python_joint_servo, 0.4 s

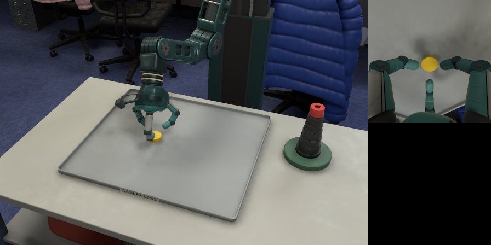R joints 16 20 96 17 -80 156, 535 -98 32, 0 0 -100, -98 -18 0, 48, tips 0 -32 136, 28 16 136, -28 16 136. Torso joints 733. Base. Camera 1368 308 755, -75 -28 -60, -34 94 -1
arm.servo_j([0.281, 0.351, 1.676, 0.299, -1.391, 2.719])
arm.gripper.move(0.048)
arm.move_thumb(0.000, -0.032, 0.136)
arm.move_index(0.028, 0.016, 0.136)
arm.move_middle(-0.028, 0.016, 0.136)
torso.move(0.733)
base.move(0.000, 0.000, 0.000)

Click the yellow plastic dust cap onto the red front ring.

arm.servo_j([0.281, 0.328, 1.604, 0.305, -1.300, 2.690])
arm.gripper.move(0.035)
arm.move_thumb(0.000, -0.025, 0.136)
arm.move_index(0.022, 0.013, 0.136)
arm.move_middle(-0.022, 0.013, 0.136)
